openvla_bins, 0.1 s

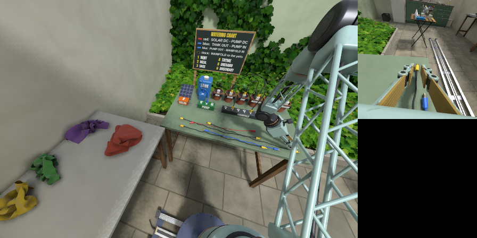R 783 177 820, 73 65 21, -41 66 -63, 26. Base. Camera 782, 0 -69 -73

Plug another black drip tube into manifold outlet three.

133 135 131 126 131 125 37 128 128 128
